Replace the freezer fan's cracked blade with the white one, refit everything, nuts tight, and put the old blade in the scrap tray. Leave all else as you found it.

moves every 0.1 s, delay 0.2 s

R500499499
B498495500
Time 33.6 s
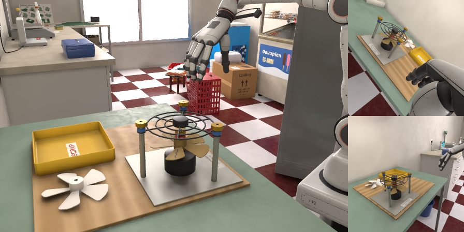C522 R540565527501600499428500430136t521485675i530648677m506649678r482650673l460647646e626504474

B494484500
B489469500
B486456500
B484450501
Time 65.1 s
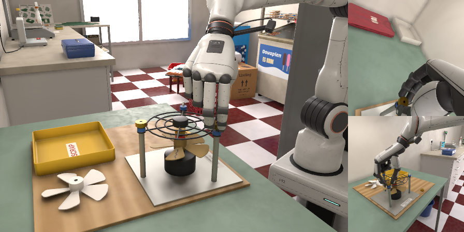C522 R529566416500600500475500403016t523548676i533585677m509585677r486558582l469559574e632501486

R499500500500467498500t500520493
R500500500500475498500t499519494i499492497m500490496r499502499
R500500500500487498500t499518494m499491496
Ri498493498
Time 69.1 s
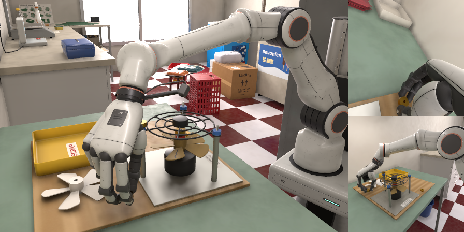C522 R479600393502600501466501406016t521548675i534585677m508586677r485561579l469560572e579518464

Rt500499500i499501500m499500500
R501500500t500499500i499501500m500501500
Rt500499500i500502500m500502500
Rt500499500
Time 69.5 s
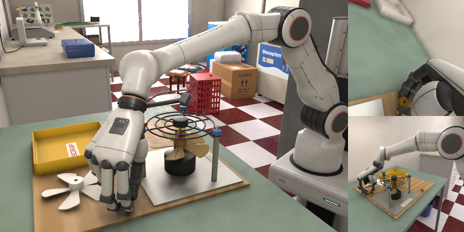C522 R479603393501600500465501406019t521546676i534587677m508587678r485561579l469560572e579518464

Ri500501500
hold
hold
hold
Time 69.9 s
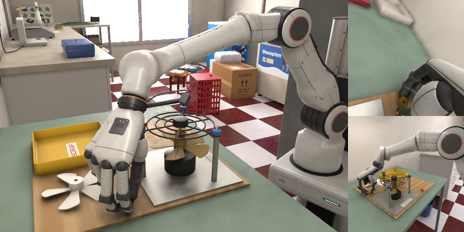C522 R479603393501600500465501406022t521545676i534588677m508589678r485561579l469560572e579518464

R501493501t500499500i500501500m500501500r501500500l499500500
R501484501500501500500m500502500
R501470501500506500500i500501500
R501459503500511500500t500498500i500501500m500502500r500500504l500500504
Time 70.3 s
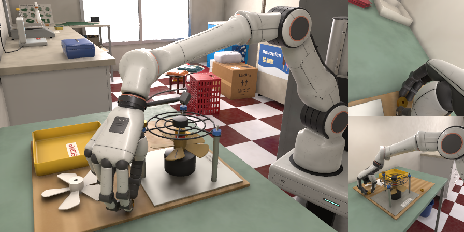C522 R479601393501600500465500406023t521545676i533589677m508589678r486560579l468560572e580518464

R502452507500519501500t500497500i500502500r499498505l502497507
R504451512500526500500m501501500r499497510l502497509
R505454518500530500500t500498501i500502501r499499506l501498504
R505459524500533501500r500500505l501500502
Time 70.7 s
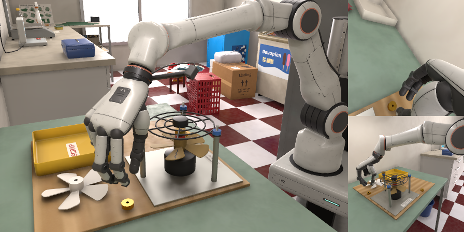C522 R479584395501600500446500416028t521542676i533591677m508592678r486559584l468557577e586513466

R507465530501535501500r500500503l501500502
R509470536501536500500r500500503
R508475539501534500500r500500503l500500502
R508480538502531500500r500499502l500499502
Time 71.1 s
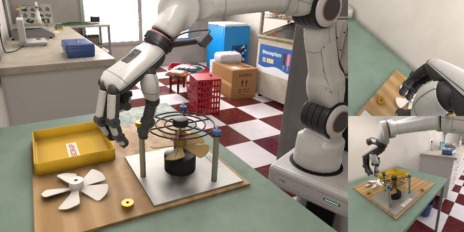C522 R482568406500600499412500453030t521541677i534592678m509592678r486558591l469556582e600506471

R506489528502525500500
R504497518502520500500r500499501l501499501
R502502509502512499500
hold
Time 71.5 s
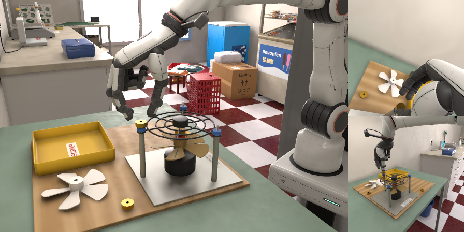C522 R484560419499600498400499494030t521541677i534592678m509592678r486557593l469555584e610503475

hold
hold
hold
hold
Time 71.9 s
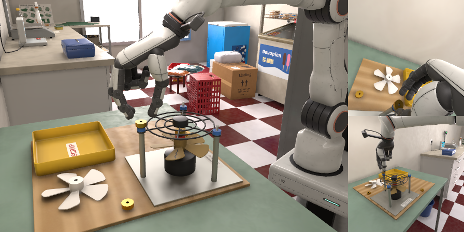C522 R484561421500600499400500501030t521541677i534592678m509592678r486557594l470555584e610503474

R501506500
R501512500
R501514500
R501512501t500504500i500497500m500498500
R501508501t500506500i500494500m500495500
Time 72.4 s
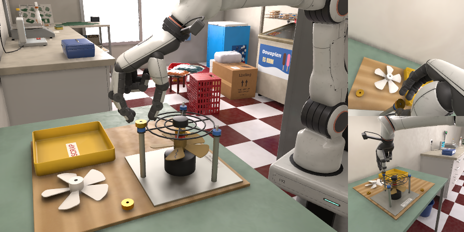C522 R485564421500600500400500501030t521541677i534592678m509592678r486557594l470555584e610503474

Rt500506500i500494500
Rt500506500i500494500m500495500
R500499500t501508498i499496499m500497499r500500499
Rt502523492i498489496m499490495r500501496l501501497
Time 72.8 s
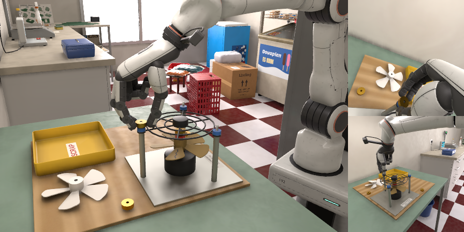C522 R485568421500600500400500501021t521545677i534587678m509588678r486557594l470555584e610503474

R501500500501498500500t504537485i497483493m499484492r500500496l501501496
R501499501500487500500t504533486i498486494m499486493r500500496
R501499501500475500500t504534487i497484495m499484494r500500496l501501496
R500499501500470500500t504534486i497484494m499484493r500500496
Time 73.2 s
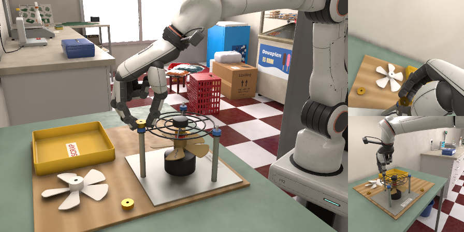C522 R485568421501600500400501500016t521548676i533585678m509586677r486557591l470556582e610503474

R500498501499470500500t504535486i497482494m499483493r500501496l501501497
R500499501499471500500t504534487i497483494m500484493r500501496l500501497
R500499501499471500500t503532488i497485495m500485494r500501496l500501497
R500498501499471500500t503531488i497486495m500486494r500501496l500501497
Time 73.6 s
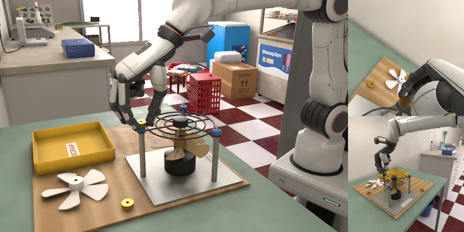C522 R485568421501600501408501460015t521549676i534584678m508586677r486557586l470557578e609503476

R500499501498470500500t502529489i498487495m500487494l500501497
R500498501498476500500t502528490m500488495r499502498
R500498500499489499500t502527490i498488496r499502498
hold
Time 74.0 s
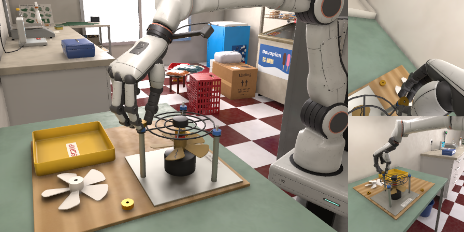C522 R485568421500600501434500425016t522548676i534584678m509586677r486558581l469559574e603505477

Rt502527491r500502499
hold
Rt501513496i499494498m500494498r500500499
Rt500501500i500501500m500500501r500499500
Rt500499500m500501500
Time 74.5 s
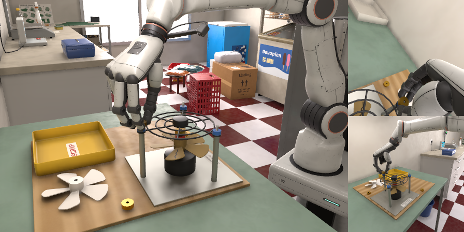C522 R485568421500600500442500419017t522547677i534584678m509586678r486561580l469559572e600506477

Rt500499500i500502500m500502500
Rt500499499i500502500m500502499
Rt500499499i500503500m500503499
Rt500495499i500505500m500506500r500500504l500500503
Rm500504500r500498505l500498505
Rt500497500i499503500m500501500r500496506l501497508
Rm500499500r500498508l501498507
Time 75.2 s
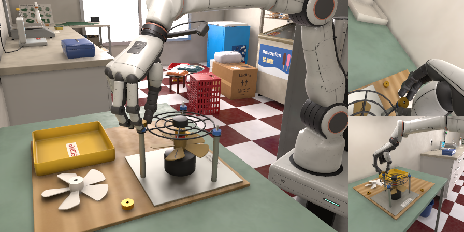C522 R485568421501600500442500419026t521543676i534589678m509591677r486560581l469559573e600506477

R500499500l500500504
R499499498t500501500r500501505l500500502
R491498498500501500500r500500503l501500502
R479498499500504500500l501500502
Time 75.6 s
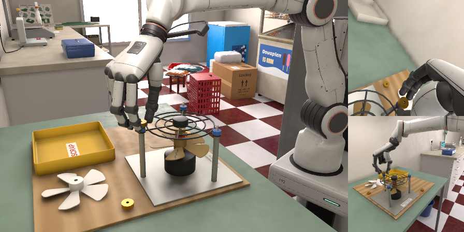C522 R484568421501600500442500419031t521540676i533592678m509592678r486557590l469556582e600506477

R474499494500506500500r500500502l501500502
R479500482500506500500l500499501
R494500474500506501500t501506499
R511499475500507501500t503506500
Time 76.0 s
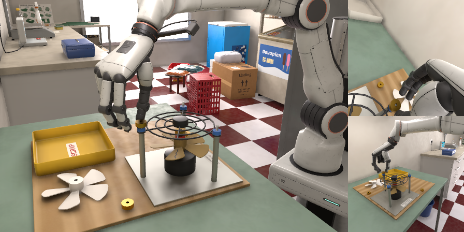C522 R477567420501600500438501422034t520536677i533592678m509592678r486557593l470556584e593508475

R523497486499507501500
R528498502499507501500t505499501
R523499517499507501500t504496501
R510500528500506500500t501492502
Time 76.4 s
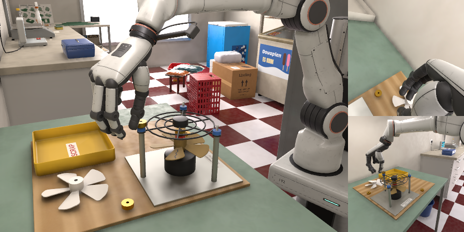C522 R478567411501600500431501428024t520547675i533592678m509592678r486557594l470555584e595508472

R494500528500506500500t498491502
R478500520501506500500t494492501
R472500505501507500500t492498500
R474500488500507500500t493504499
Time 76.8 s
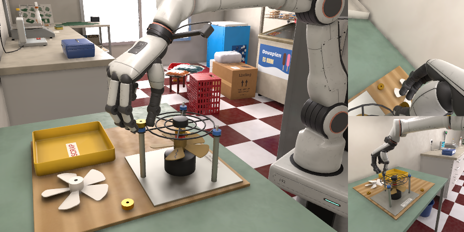C522 R483567419500600499424500435031t528540677i533592678m509592678r486557594l470555584e604504476

R487499477500506500500t497507499
R504499474500506500500t501508499
R519498481500507501500t505507499
R529499495500507501500t507502500
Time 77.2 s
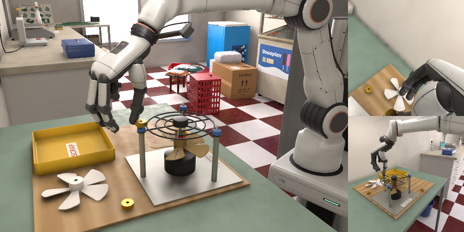C522 R473567417501600500418501442035t516536677i533592678m509592678r486557594l470555584e595508473

R527499511500507501500t507496501
R517500525500507500500t503491502
R500500529500506500500t498489502
R483500526500506500500t495491501
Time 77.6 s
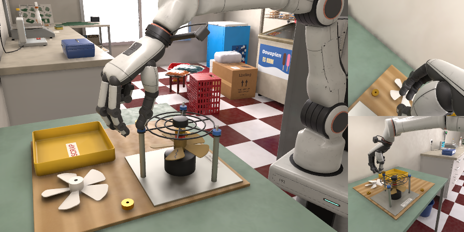C522 R482567414500600500413500451021t525550675i533592678m509592678r486557594l470555584e604505474

R474500513501506500500t493497500
R472500495501506500500t494504499
R482500481500506500500t497507499
R497500474500507500500t501508499
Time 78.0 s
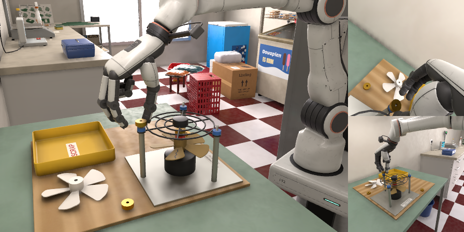C522 R477567423500600500409500459038t522533677i533592678m509592678r486557594l470555584e604505475

R514499478500507501500t504507500
R527499488500507501500t507502501
R529499504500507500500t506497501
R522500520500507500500t503491502
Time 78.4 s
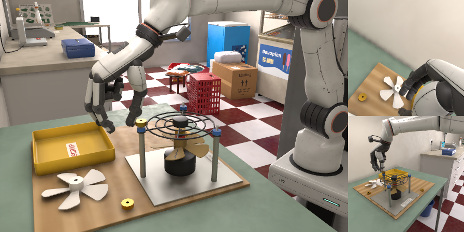C522 R474567415501600500405501468025t516546675i533592678m509592678r486557594l470555584e599507471

R507500529500506500500t499489502
R490500529501506500500t494490502
R477500518501506499500t492497500
R472500502500506499500t493504499
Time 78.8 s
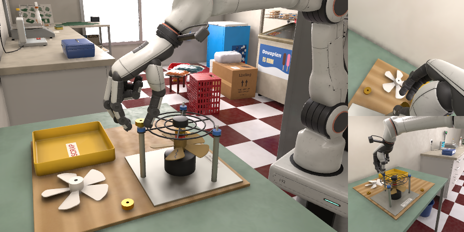C522 R483567420500600500403500477031t529540677i533592678m509592678r486557594l470555584e609503475

R478500487500506500500t497507499
R492500476501507500500t501506499
R508499476501507501500t503503500
R523499484500507501500
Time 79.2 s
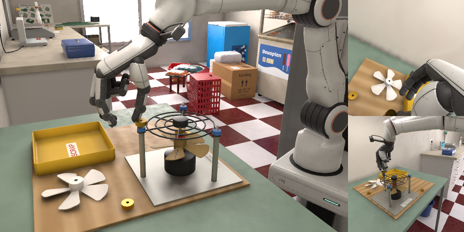C522 R472567422501600500401501486032t517538677i533592678m509592678r486557594l470555584e600506472

R529499500500507501500t503497501
R526499516500506500500t499493501
R519499519500504500500t497494501
R511499512500502499500
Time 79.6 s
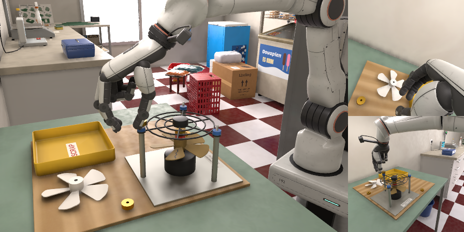C522 R479567416500600500400500497026t524545676i533592678m509592678r486557594l470555584e604505471

R506499503t497500500
Rt500501499
Rt500502499
Rt501502500
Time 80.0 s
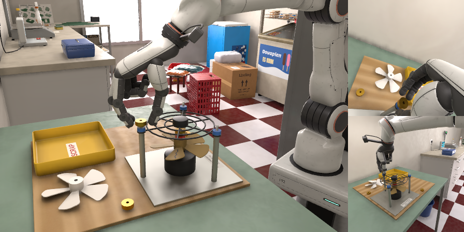C522 R484566421500600500400500501032t521539677i533592678m509592678r486557594l470555584e609503474

R501500501
Rt500504500i500496500m500496500
R501499501500499500500t500505500
Rt500505500i500496500m500496500
R501499500500501501500t500501500i500499500m500500501
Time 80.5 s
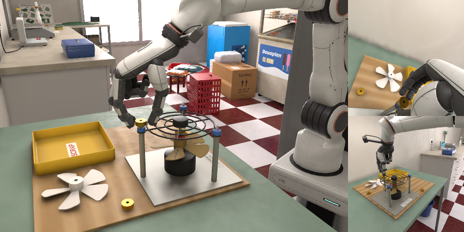C522 R484567421501600500400501501028t521542677i533591678m509591678r486557594l470555584e609503474

Rt501514496i499493498m499494498r500500498l501500498
Rt503529489i498487495m499487494r500500496l501501496
R500499501500494500500t504534486i498484494m499484492r500500496
R500498501500482500500t503530488m500486494r500500496l501501496
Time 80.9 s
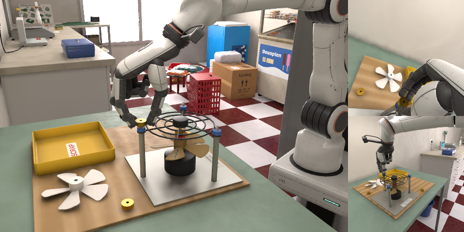C522 R485567421500600500400500501021t521546676i533587678m509588678r486557594l470555584e610503474

R500498501500474500500t502530489i497485495m500486494r500500496l501501497
R500498501499472500500i497485495r500500496l501501497
R500498502499471500500t501529489r499501496l500501497
R500498502499471500500t501526491i497486496m500487495r499501496l500500497
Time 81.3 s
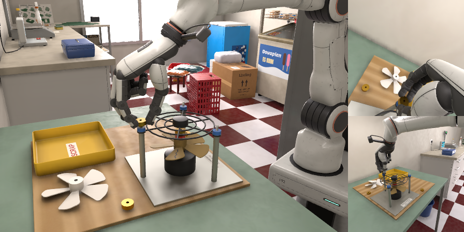C522 R485567421501600501402501479016t523549675i534586677m509586677r486557588l470557579e610503476

R499498501499470500500t500524492i497487496m500488496r500501496l500501497
R500498501498470500500t500522492i497488496m500489495r500501496l500501497
R500499501498470500500t500520493i498489496m500490496
R500499501499468500500t499518494i498490497m500492497r499502498l500501498
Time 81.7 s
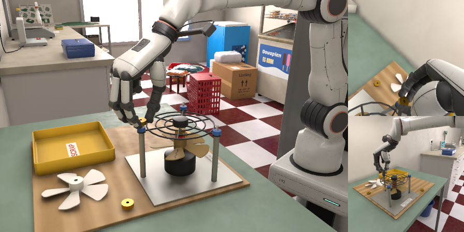C522 R485566421501600501420501439016t523549676i534586678m509586677r486558583l470558575e606504477

R500499501499465499500t499517495i498491497l500501499
R500499501499465499500t499516495r499502499
R500499501499467499500r500502499
R500499501500471499500t499516495i498492497m500493497
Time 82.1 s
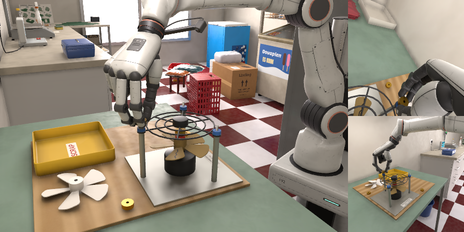C522 R485566421500600501458500409017t522548676i534586678m509586678r486560580l469559572e595507476

R500499501500483499500t499515495
hold
Rt499516495m500492497
Rt499518494i498490497m500491496
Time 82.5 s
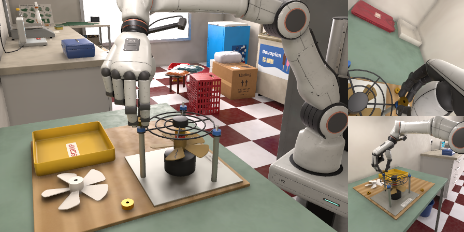C522 R484566421500600500496500400017t522548676i534586677m509586678r486561580l469560572e582514475

Rt499519494
R501497500
R501494500
R501491501
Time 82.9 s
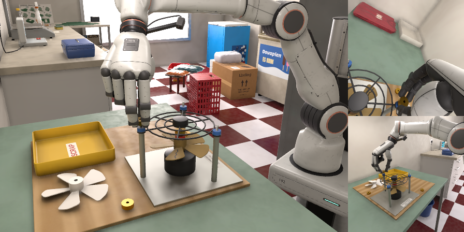C522 R484566421500600500497500400017t522548676i534586677m509586678r486561580l469560572e581515474

R501488500
R500487498500502500500
R498489495500505500500
R493496486500508500500
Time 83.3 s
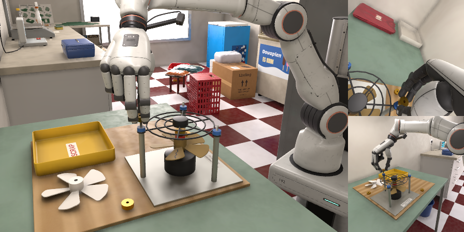C522 R484563421500600500497500400017t522548676i534586677m509586678r486561580l469560572e581515474

R487505476500509500500
R481516467500510500500
R477525460500512501500
R476531458499513501500
